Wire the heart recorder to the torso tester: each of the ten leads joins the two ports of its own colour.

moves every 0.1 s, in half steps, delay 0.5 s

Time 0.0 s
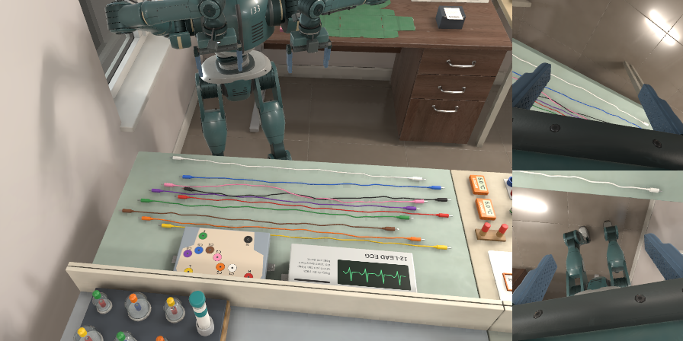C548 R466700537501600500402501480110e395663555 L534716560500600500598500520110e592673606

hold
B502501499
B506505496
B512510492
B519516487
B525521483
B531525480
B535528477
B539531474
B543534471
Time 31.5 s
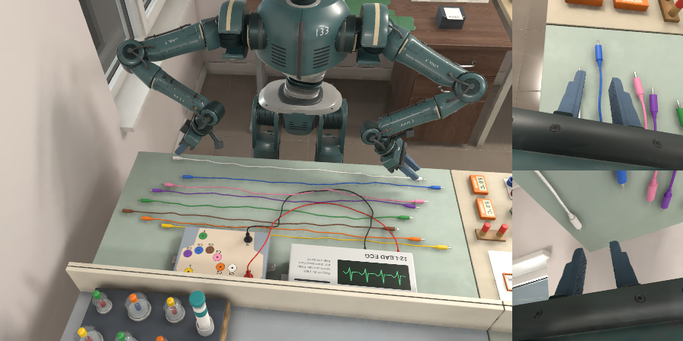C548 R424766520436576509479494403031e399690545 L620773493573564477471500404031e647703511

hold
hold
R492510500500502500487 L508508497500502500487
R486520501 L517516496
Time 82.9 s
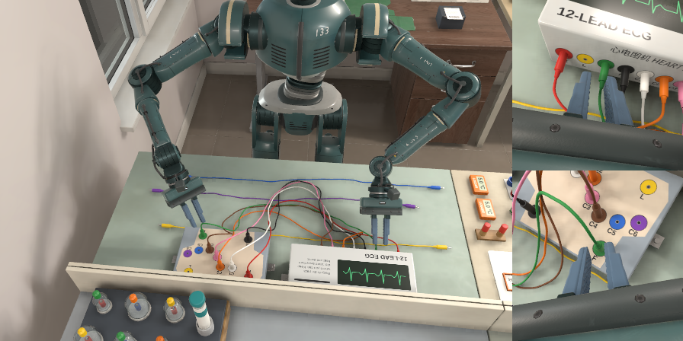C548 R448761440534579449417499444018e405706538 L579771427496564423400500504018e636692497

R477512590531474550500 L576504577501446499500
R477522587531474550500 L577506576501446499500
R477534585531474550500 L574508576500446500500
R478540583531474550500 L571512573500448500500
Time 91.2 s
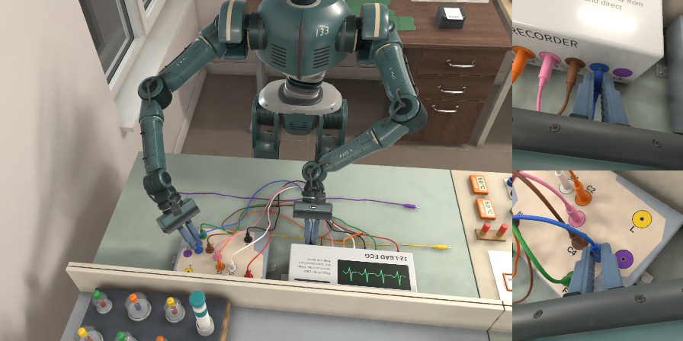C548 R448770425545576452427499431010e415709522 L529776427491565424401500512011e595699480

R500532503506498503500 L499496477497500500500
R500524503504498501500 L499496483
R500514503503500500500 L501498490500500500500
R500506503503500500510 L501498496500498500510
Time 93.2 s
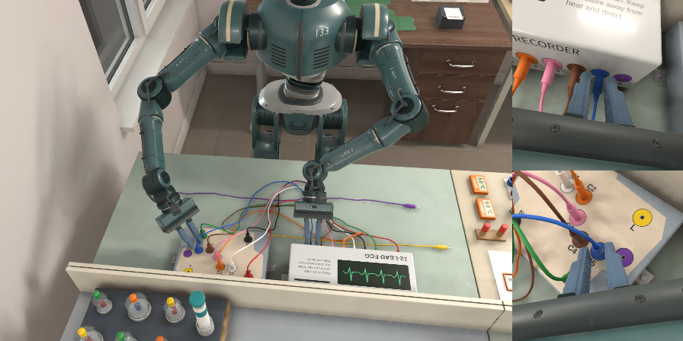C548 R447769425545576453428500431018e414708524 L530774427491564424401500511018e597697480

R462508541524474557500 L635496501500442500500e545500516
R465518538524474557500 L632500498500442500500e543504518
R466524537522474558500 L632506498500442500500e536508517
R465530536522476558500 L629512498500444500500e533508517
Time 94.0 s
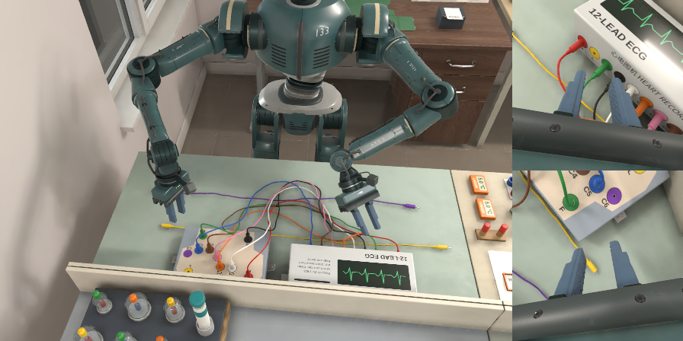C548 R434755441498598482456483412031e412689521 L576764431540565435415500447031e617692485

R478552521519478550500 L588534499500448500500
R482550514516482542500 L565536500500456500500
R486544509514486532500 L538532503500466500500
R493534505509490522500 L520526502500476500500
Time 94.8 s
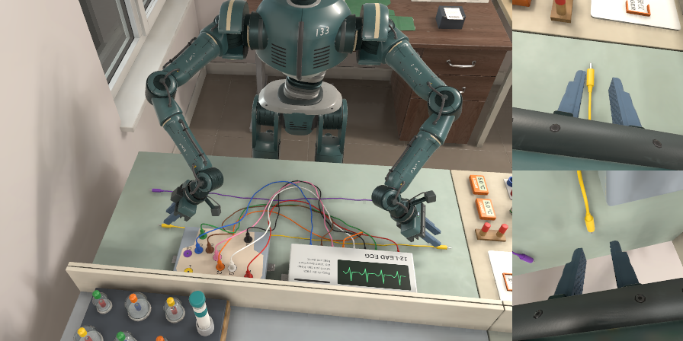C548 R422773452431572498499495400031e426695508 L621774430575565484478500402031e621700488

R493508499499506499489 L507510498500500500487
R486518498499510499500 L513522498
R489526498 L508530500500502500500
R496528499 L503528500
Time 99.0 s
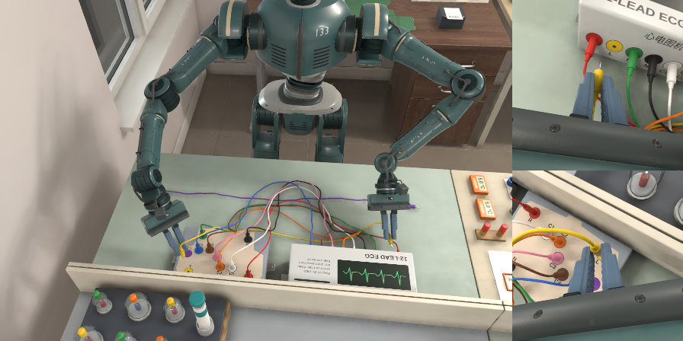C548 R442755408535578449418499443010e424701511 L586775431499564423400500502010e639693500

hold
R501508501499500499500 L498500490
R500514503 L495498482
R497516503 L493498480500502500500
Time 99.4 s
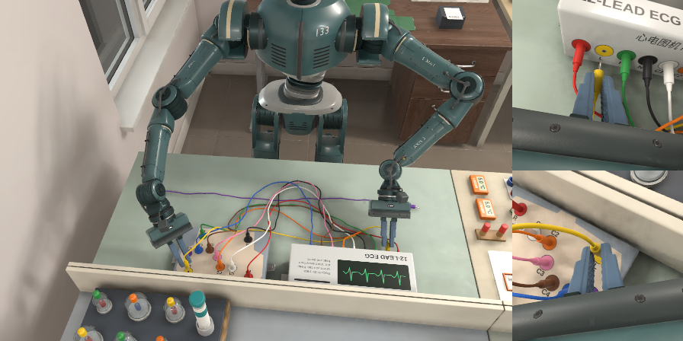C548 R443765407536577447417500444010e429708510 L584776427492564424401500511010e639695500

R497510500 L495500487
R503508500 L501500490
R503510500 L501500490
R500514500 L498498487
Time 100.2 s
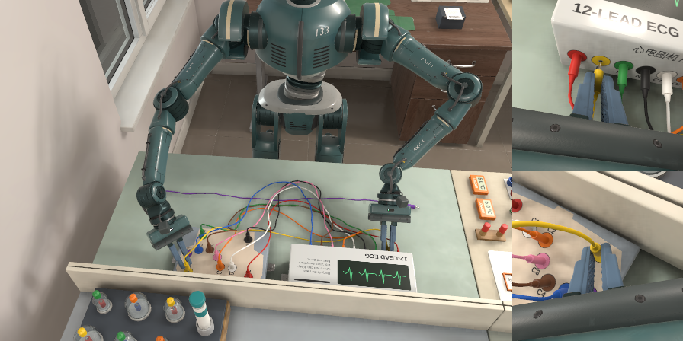C548 R443768408536576446417500444010e429709510 L583776423491564424401500512010e637695498

hold
hold
R499516501504500501500 L498498487497500500500
R499526501 L498496479494500500500
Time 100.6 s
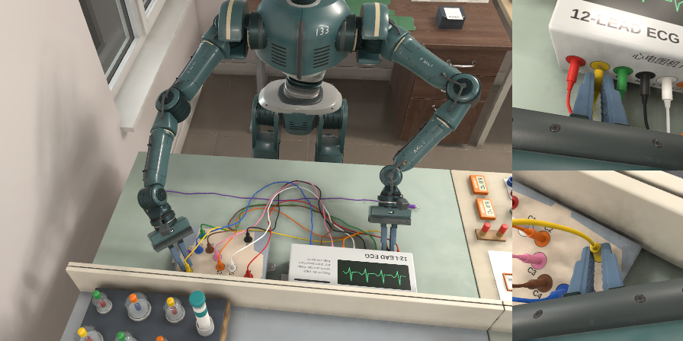C548 R442770407536576446417500444011e431710509 L583776421491565424401500512010e636695497

R499536501504500504500 L496496472
R499542501506500505500 L496496466494498500500
R500540503 L497494470
L497496473494500500500
R500532503507500501500 L498496479
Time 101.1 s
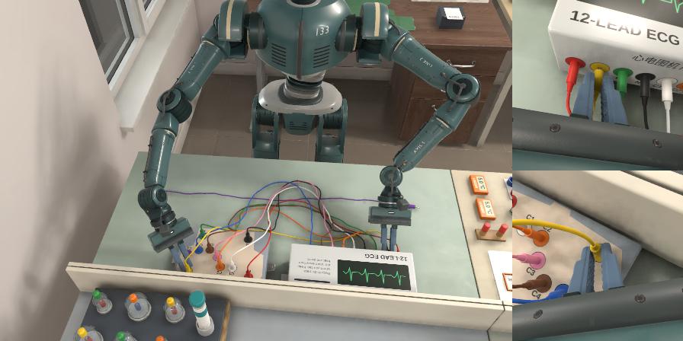C548 R442771407536576447417500444011e432711509 L583776420491564424401500512010e635695497

R500522503504500501500 L498496485497500500500
R500512503503500500500 L500498492
R501504501503498500510 L500498497500500500510
R501502501503498500507 L500498497500500500508
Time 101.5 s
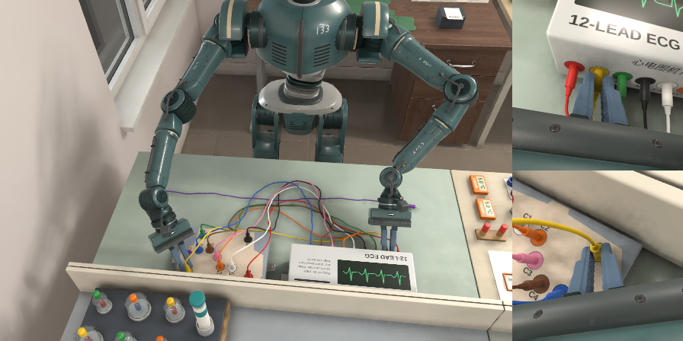C548 R442772407536576446417499445011e434711508 L583776419491564424401500511010e634696496

R500502500500500500500
hold
R499498501
R500498500
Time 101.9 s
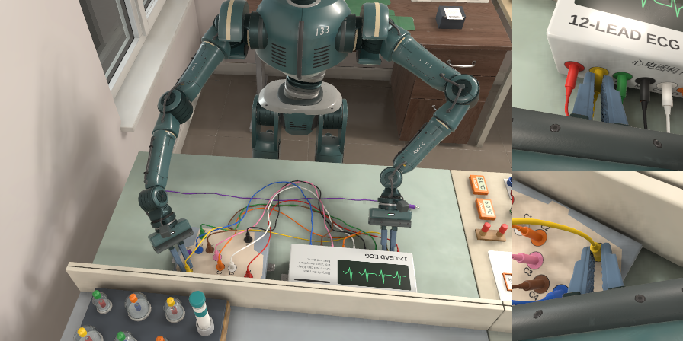C548 R442772407536576446417500445011e432712509 L583776419491564424401500511010e635696497

hold
hold
hold
R499484504 L502492510
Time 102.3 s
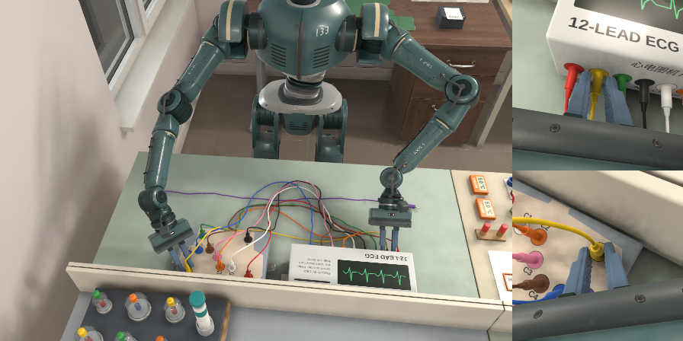C548 R442772408537576446417500444018e432712509 L583776419491564424401500511018e635695497

R495464509 L505482521500498500500
R488440519501500501500 L510470536500490500500
R484424529503498506500e439456531 L516468547500480500500
R475412551509492517500e432438538 L525468558500468500500e519488515
R468414574517486526500e435430541 L533474562500458500500
R458428597524480539500 L534482564500454500500
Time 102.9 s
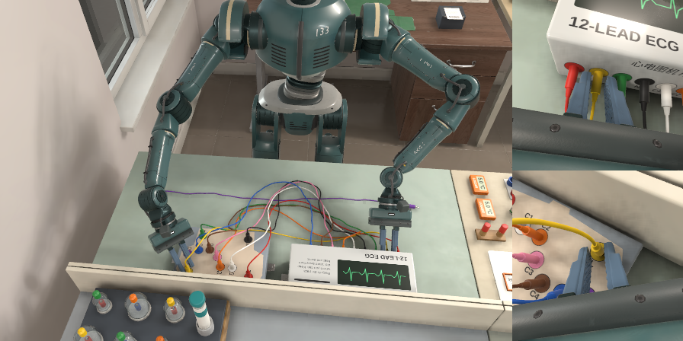C548 R442771408537576446417500444018e431711510 L583776420491564424401500511018e636695497

R454452610529478545513 L534490561500452500513
R451474613531476550500 L534494558500452500500
R451494613531476550500 L534500555500452500500
R453512611531474550500 L532504554500454500500
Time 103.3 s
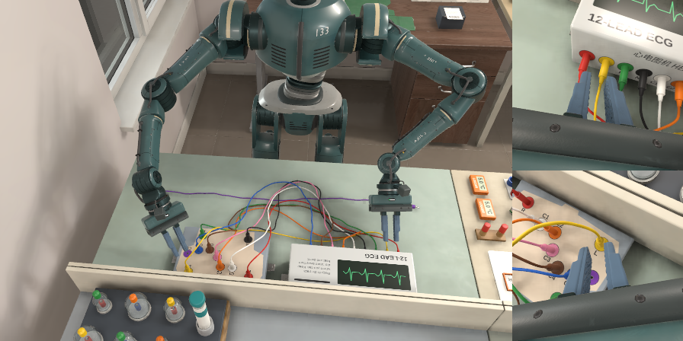C548 R439756414534579449418497442018e419703516 L586769429501564423400500498018e640692501

R452522608532474551500 L531506552501454499500
R454532607532474551500e484488526 L531508552501452499500e482514487
R455540603532476551500 L529510548500452500500
R456548598531476550500 L529514548500454500500
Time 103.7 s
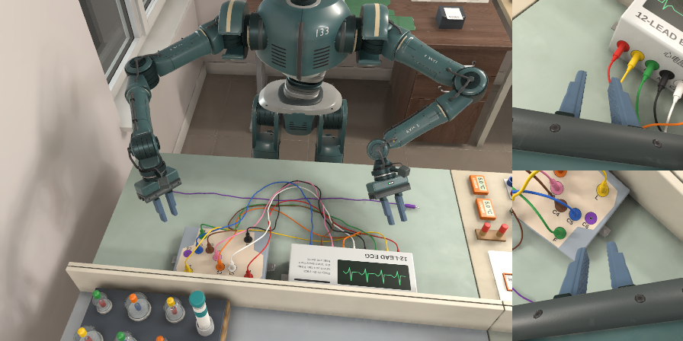C548 R430745435513594468430486430028e408691526 L593766442526564428406499465031e641694502

R460556594531476550500 L528518547500454500500
R461562587531476550500 L526522546500452500500
R465570579531476550500 L523524540500454500500
R472572564527478544500 L518528533500458500500
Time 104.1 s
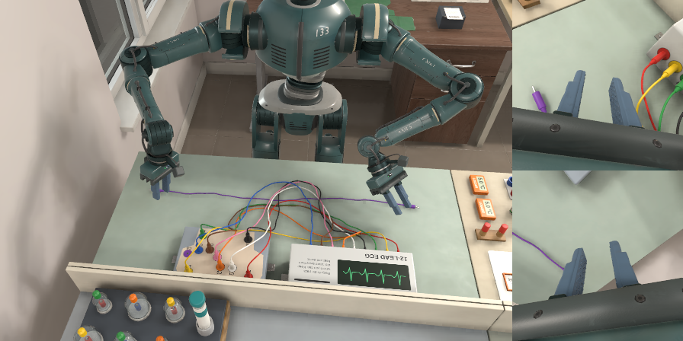C548 R421749458482598489450481415031e403688534 L600767453549565441423500436031e638697500

R478568548523482537500e520530469 L514528526501464499500
R487556529518486527500 L508526518500474500500
R494542513512490519500 L503522511500482500500
R499522504 L502512504
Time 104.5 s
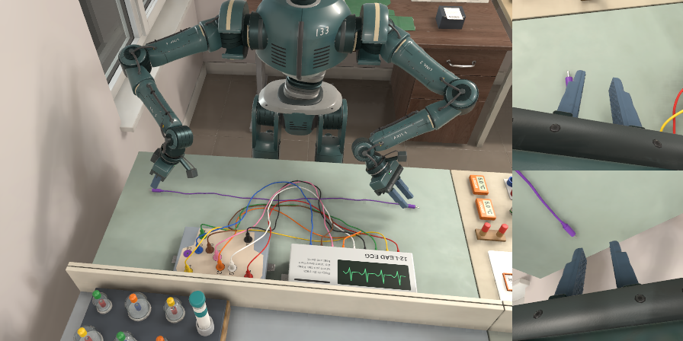C548 R412760478449586503472487405031e402690536 L606770462566565461449500414031e636702499

R499510501 L500506500500496500500
L500500500
hold
R500500500500500500487 L501500499500502500487
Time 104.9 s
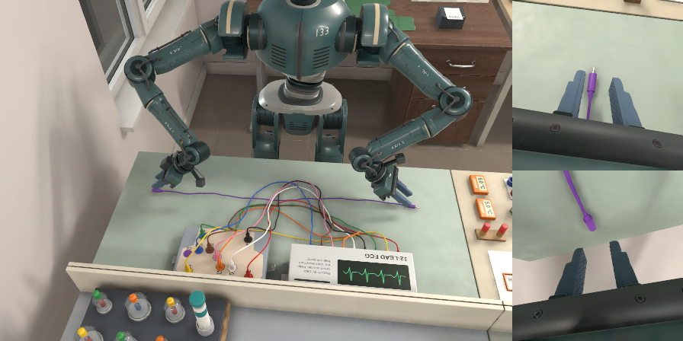C548 R407774488427568508488498401031e406696531 L609776468574564479473500404031e633707498

R494510500500502500500 L510508495
R487522502 L518518495500502500500e503498503
R490528502500502500500 L515526498e499504501
R497528500 L506526500e494504497
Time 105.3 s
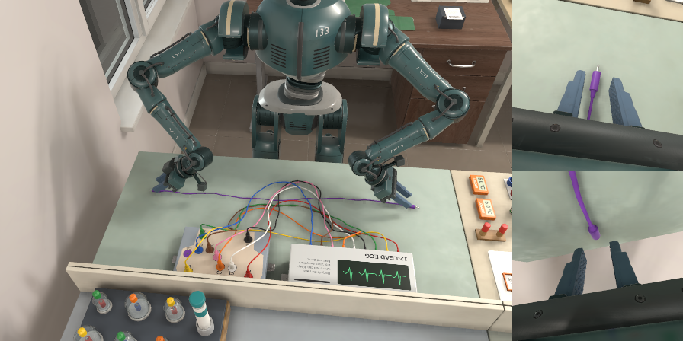C548 R407777489424564508490500401031e407698529 L610778469575564483477500403031e632709498

R500522500 L500522500e491510498
R500514500 L499512499
R500506500
hold
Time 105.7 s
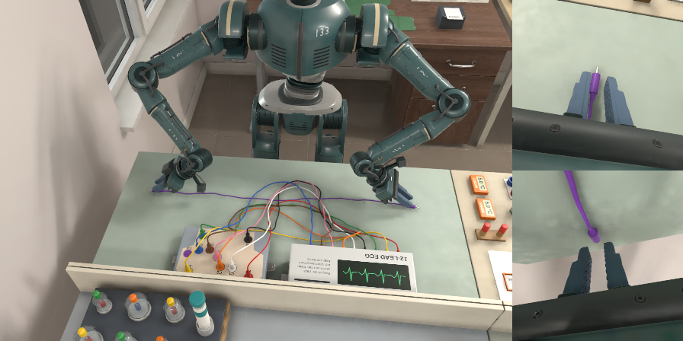C548 R406779489424564509489500401018e407699529 L611780468574564482476500403018e633708499

hold
R500504500501500499482 L500504500501500501482
hold
hold
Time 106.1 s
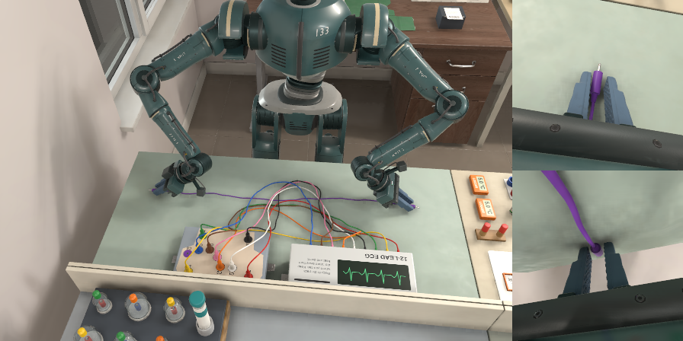C548 R406783489424564509488500401018e409701528 L612783468575564482476500403018e632710499

hold
hold
hold
hold
hold
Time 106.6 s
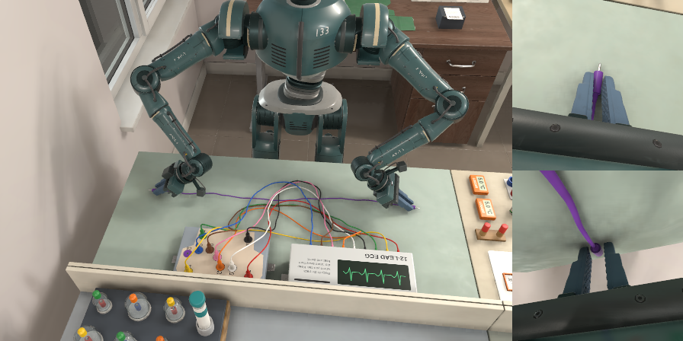C548 R406783489424564509488500401017e409701528 L612783467574564481476499403011e632710498

R504488501 L494492503
R508466500 L486478503501502499500
R514436491499502499500 L470460497500506500500
R520418484497504494500 L453450492500512500500
R530404465491508483500 L430450485500524500500e467476467
R537400447482514470500 L411456478500534500500e445460450
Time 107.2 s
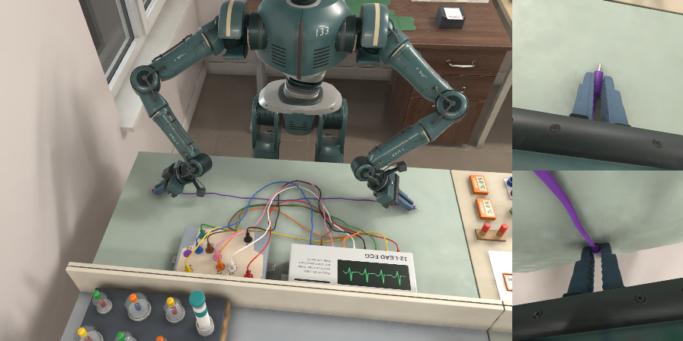C548 R406783489424564509488500401011e409701528 L612783467574564481476499403011e632710498

R542406433475522459500 L401466472500542500500e432456446
R543420423472524453500 L397476471500546500500e433474458
R544436416469524450500 L394484468500548500500e438486467
R544450413468526449500 L392490467500548500500e438494473
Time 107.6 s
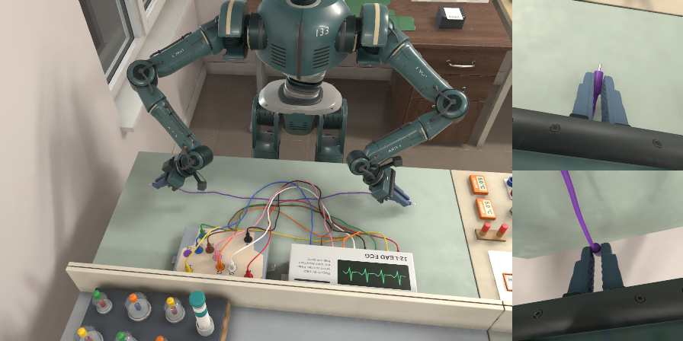C548 R408772487425566509487499401011e407697530 L606776467573564478472500404011e631708497

R543466415468526449500 L392494467500548500500e438492476
R541476413468524449500 L391498465500550500500e438488479
R540486412468524449500 L391502462500552500500
R539496413468524449500 L392506461500550500500
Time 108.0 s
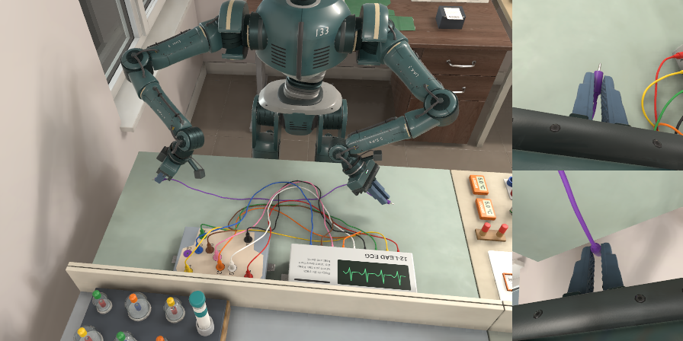C548 R417753474447584506472489405011e405688531 L587769462564564459446500416011e618700487

R539508413468526449500 L393510459501550501500e460504493
R537520415468526449500 L396514457501552501500
R537538418468524449500 L399518454500552500500
R533556422469524450500 L403520449499550501500
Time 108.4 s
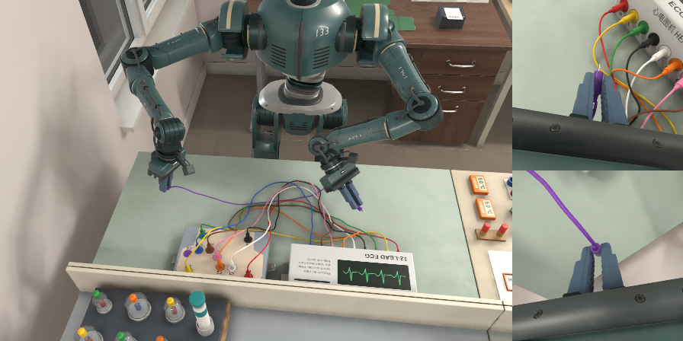C548 R426744456481598491450482415011e406687529 L564768455546564439420500440011e605699482

R528572436474520457500e515554495 L418522450500546503500
R521578454479516467500 L438522452501538501500
R514568472488510481500 L463518458500526500500
R508554488494504492500 L482516467500514500500
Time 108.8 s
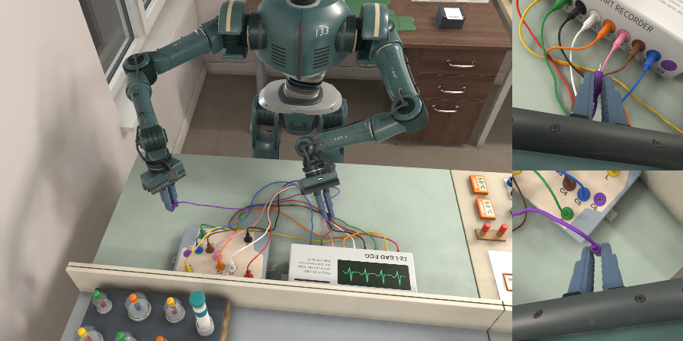C548 R434745438513594470430487430011e408692527 L542770447522565427404501472011e595698480

R506530497 L495510482
hold
hold
R500502503
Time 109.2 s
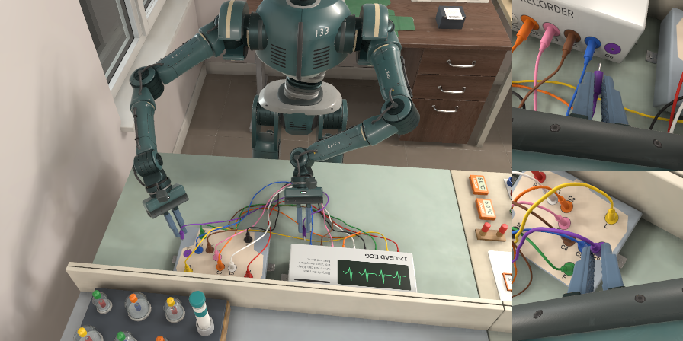C548 R439757424534579449418499443011e411703525 L524774437497564424400500504011e590699479

hold
hold
R500510500 L503502494
R499518499499500499500 L504504487500502500500
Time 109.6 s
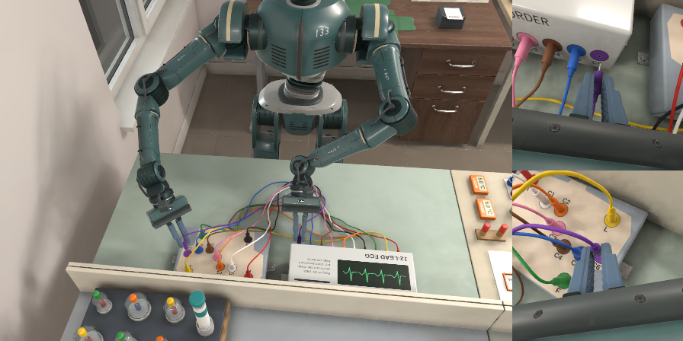C548 R440764422536576446417500444011e413707525 L521776433492564424401500511011e588699479

R500516500 L504504487
R500510500 L501502490
R500508500 L498500493
R500512500 L498498490
R500514500 L498498487
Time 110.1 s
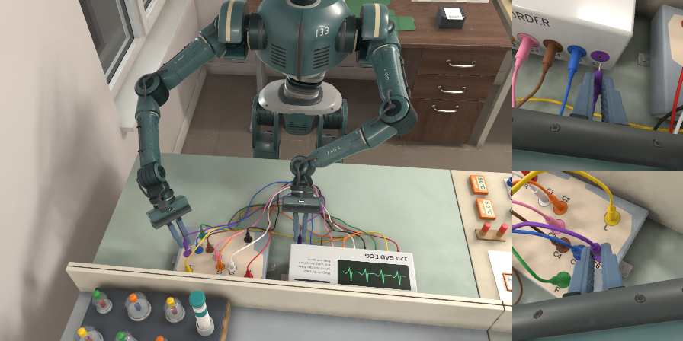C548 R440766422536577447417500444011e413707525 L522776432492564424401500511011e589699480

R500514500 L499498486
R501514501501500501500 L498500487
R501516501 L498500487497500500500
L499500489
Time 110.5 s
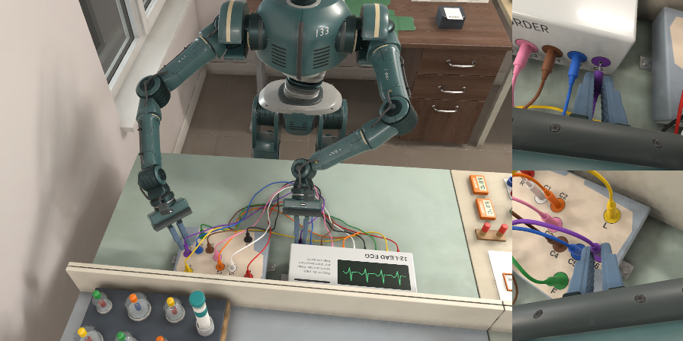C548 R440768422536576446417500444011e414709525 L522777430491564424401500511011e589700480

hold
hold
R501518501504500501500 L499498486
R500528503507500501500 L499498477496500502500
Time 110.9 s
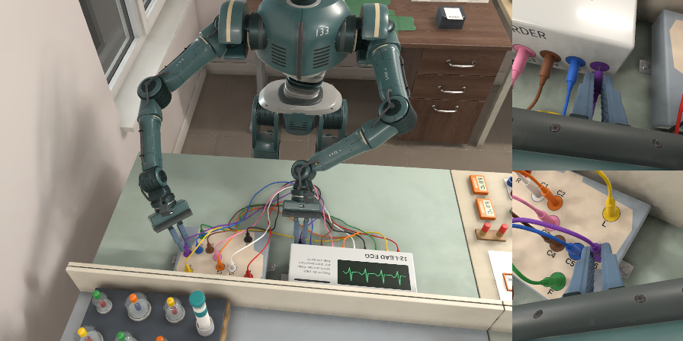C548 R440770422536576445417499444011e414710525 L522777428491565424401500511011e588700480

R500538503 L497496470
R500546503507498504500 L497496465493500502500
R500542503 L497496465
hold
R500534503509500502500 L499496477496498499500
